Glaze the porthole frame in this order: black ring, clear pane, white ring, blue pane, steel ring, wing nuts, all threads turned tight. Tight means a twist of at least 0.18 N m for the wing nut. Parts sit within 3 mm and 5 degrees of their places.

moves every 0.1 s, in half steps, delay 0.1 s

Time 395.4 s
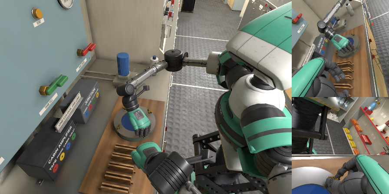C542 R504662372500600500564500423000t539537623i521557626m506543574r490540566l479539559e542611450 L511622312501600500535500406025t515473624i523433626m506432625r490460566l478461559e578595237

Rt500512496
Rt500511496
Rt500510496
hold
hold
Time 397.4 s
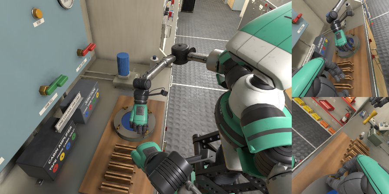C542 R504662375499600500491500400000t539538623i522558626m506543574r490540566l479539559e553611467 L511622312501600500535500406025t515473624i523433626m506432625r490460566l478461559e578595237

R501498502500534500500
R501498502500530500500t501503499
R500500504500522500500t500507498
R499500503500516500500t500512497
R499500503500512500500t500516496
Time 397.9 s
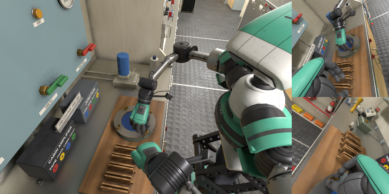C542 R504662375500600500467500405001t537534624i522558626m506543574r490540566l479539559e555610470 L511622312501600500535500406025t515473624i523433626m506432625r490460566l478461559e578595237

R499500503500512500500
R499500503500512500500
R500500500501512502500
R499500498501512502500
R500500500500512500500t503503498
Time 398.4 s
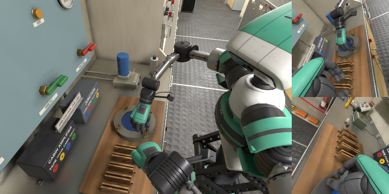C542 R504662376500600500459500409000t536537624i522560627m506543574r490540566l479539559e556609471 L511622312501600500534500406025t515473624i523433626m506432625r490460566l478461559e578595237

R498500501500512500500t504505496
R498500501500512500500t501507495
R500500500500512500500t501511494
R501500502500518500500t501516494
R502498503500526500500t501519494
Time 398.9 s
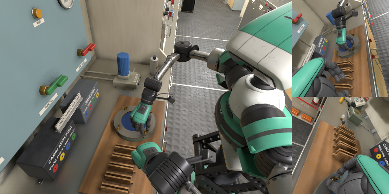C542 R504662376500600500450500414002t536534623i522559626m506543574r490540566l479539559e557609471 L511622312501600500535500406025t515473624i523433626m506432625r490460566l478461559e578595237

R500498504500528500500
R499498503500520500500
R498498501500514500500
R497498499500512500500
R500498500502514499500
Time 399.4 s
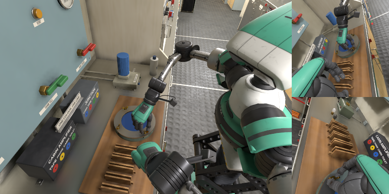C542 R505662377500600500435500424000t535537623i522560627m506543574r490540566l479539559e558609472 L511622312501600500535500406025t515473624i523433626m506432625r490460566l478461559e578595237

R500500500500500500500
hold
hold
hold
hold
R495500496502468499500
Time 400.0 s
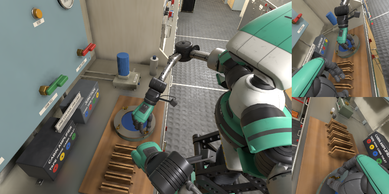C542 R505662377500600499435499424000t535537623i522561627m506543574r490540566l479539559e558610472 L511622312501600500535500406025t515473624i523433626m506432625r490460566l478461559e578595237

R493500492503440501500
R493498492501450502500
R497498495498478501500
hold
hold
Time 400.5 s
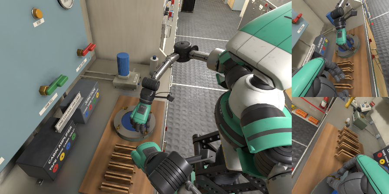C542 R504662376499600500460500408000t538540622i522558626m506543574r490540566l479539559e557610471 L511622312501600500534500406025t515473624i523433626m506432625r490460566l478461559e578595237

hold
Rt511484499i500505500
Rt517475497i500507500
Rt517475496i500509500
Rt503492500i500503500
Rt491508503i500498500
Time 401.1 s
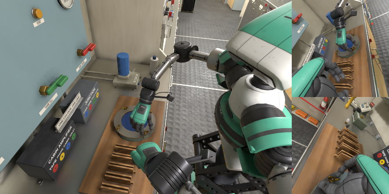C542 R504662376499600500460499408020t553519620i522564626m506543574r490540566l479539559e556610471 L511622312501600500535500406025t515473624i523433626m506432625r490460566l478461559e578595237

Rt487514504
Rt490512502
hold
Rt497503500
hold
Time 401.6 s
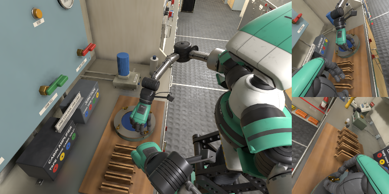C542 R504662376500600500460500408008t541530623i522562626m506543574r490540566l479539559e556610471 L511622312501600500535500406025t515473624i523433626m506432625r490460566l478461559e578595237

Ri499500499
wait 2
R500492500502484499500
R501482497502466499500
R499474494500446500500
R496472493500444500500
